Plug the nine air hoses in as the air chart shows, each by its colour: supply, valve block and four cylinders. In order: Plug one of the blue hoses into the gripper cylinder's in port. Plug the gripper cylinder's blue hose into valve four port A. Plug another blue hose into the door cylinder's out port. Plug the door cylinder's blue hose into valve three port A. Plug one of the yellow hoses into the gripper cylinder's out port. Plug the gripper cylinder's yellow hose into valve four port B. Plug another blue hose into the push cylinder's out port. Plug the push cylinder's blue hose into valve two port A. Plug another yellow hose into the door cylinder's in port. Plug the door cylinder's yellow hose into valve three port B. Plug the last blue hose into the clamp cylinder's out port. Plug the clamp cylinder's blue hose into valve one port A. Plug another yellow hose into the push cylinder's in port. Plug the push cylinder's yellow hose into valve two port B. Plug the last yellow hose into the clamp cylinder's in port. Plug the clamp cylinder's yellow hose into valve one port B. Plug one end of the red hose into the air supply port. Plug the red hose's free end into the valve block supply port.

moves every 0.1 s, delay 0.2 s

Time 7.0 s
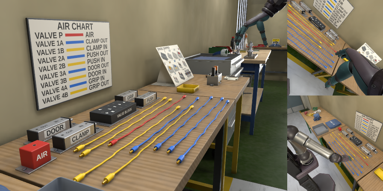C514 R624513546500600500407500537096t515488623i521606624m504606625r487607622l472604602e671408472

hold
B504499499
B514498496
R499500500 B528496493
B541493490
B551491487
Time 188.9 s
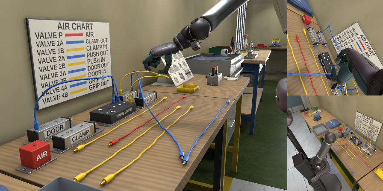C514 R511539495471593523404473488014t517527607i517568607m506543574r490540566l479539560e620446513

R518530448482507496500
R518530448482507496500e471523510
R518530448482507496500e468527510
R518530448482508496500e465530508
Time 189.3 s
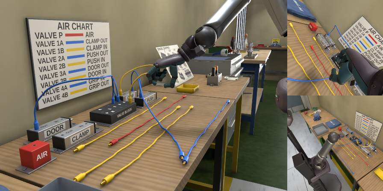C514 R516550475477597505403477502014t517527607i517568607m506543574r490540566l479539560e612451515

R519530448483508497500e463533504
R519531448483507497500
R519531448482507497500
R518531449482507496500
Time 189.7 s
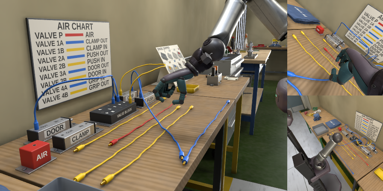C514 R522561456481597486403484515014t517527607i517568607m506543574r490540566l479539560e600461518

R518530451483507496500
R517528455484506497500e466544492
R514523461487505497500e472540492
R511517471490504498500
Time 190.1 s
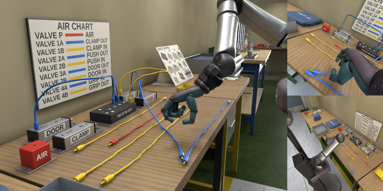C514 R528572436483593467404492526014t517527607i517568607m506543574r490540566l479539560e586475517

R508511481493503499500
R505505491
hold
hold
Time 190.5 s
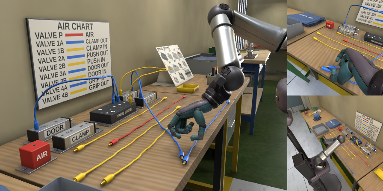C514 R532579424484588455405499532014t517527607i517568607m506543574r490540566l479539560e578487514

hold
hold
hold
R501499501
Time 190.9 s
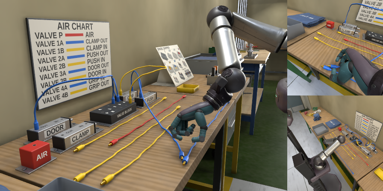C514 R533580423484587454406499533014t517527607i517568607m506543574r490540566l479539560e577488514

hold
R501499501
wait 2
R500504497
R498508492500501500500
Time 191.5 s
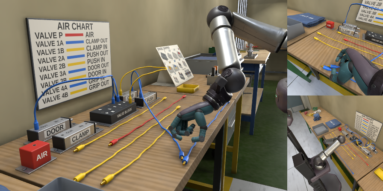C514 R532580424484587454406499533014t517527607i517568607m506543574r490540566l479539560e578488514

R497512488
R496513486
R496514487500501500500
R497514489
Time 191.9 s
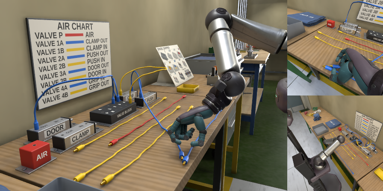C514 R531583421483587454406500534014t517527607i517568607m506543574r490540566l479539560e575490511

R498514493
R499513496
R497510500500500500500
R494506502
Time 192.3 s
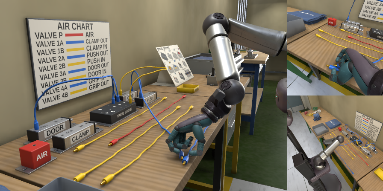C514 R530588417483587455406500534014t517527607i517568607m506543574r490540566l479539560e572495507

R494504503
R495503503
R497504502
R499504501
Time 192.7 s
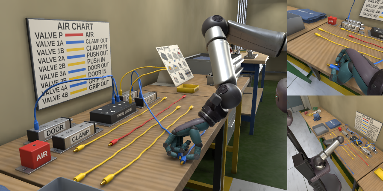C514 R528591417483588455406500534014t517526607i517568607m506543574r490540566l479539560e571497506

R501504501t500501499
hold
Rt499501499r499500501
hold
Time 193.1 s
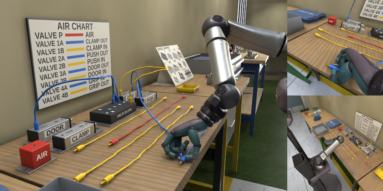C514 R527591418483588455406499534015t518526607i517568607m506543574r490540565l479539560e571497506

Rm500501501
hold
Rt499502499r500501501
Rm500500502
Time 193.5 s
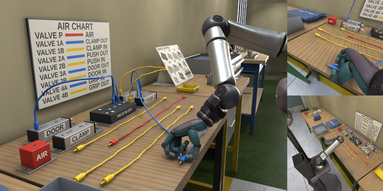C514 R527591418483588455406499534015t517526606i517568607m506544573r490540566l479539560e571497506

hold
R501504501e499508504
R499504501498501499500
R498504502m500500502r501500502
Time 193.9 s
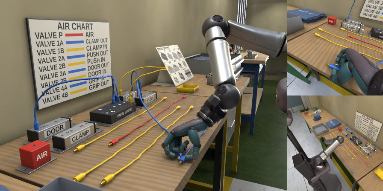C514 R527591418483588455406499534015t517526606i517568607m506544574r490540566l479539560e571497506

R497504502
Rt500502499
R500504502
hold
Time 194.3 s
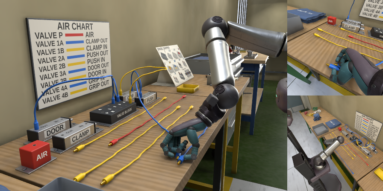C514 R526591418483588455406500535015t517526606i517568607m506544574r491540566l479539560e571498507

hold
Rr499500502
R501502502t500503499m499499502
R502494503
R503486504
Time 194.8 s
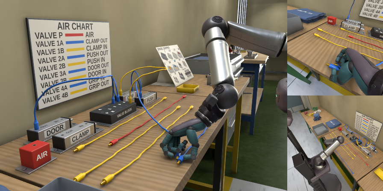C514 R526591418483588455406500535015t517526606i517568607m506544574r490540566l479539560e571498507

R508477508498501500500m500500501r500501500
R512474512499502500500t500499500m500501499r500500499
R513478513499503500500t500498501
R510484511m501501499r500500499
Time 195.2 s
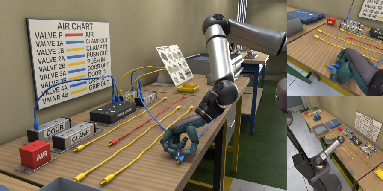C514 R526587419483587454406501535012t517528606i517568607m506543576r490540568l479539560e573495508

R506492506500502500500
R503496503
hold
hold
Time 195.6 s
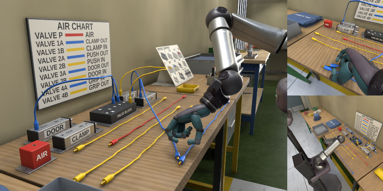C514 R530581423482587454408501538014t517527606i517568607m506544574r490540567l479539560e576489512

R500503496e496508498
R498507491500501501500
R496511487
R495512486501501501500
